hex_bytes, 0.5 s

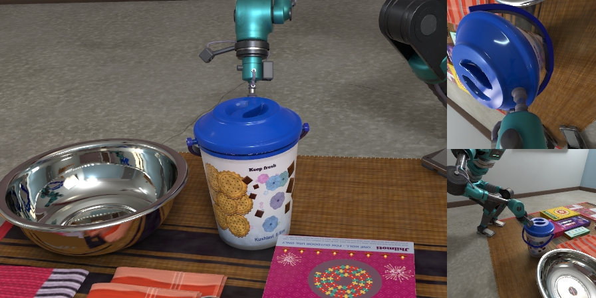R 18 528 1300, -6 88 -46, -13 45 88, 0. Camera 775, -3 43 90, 100 7 0

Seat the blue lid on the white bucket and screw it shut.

6DD7828217749F5BECFFF
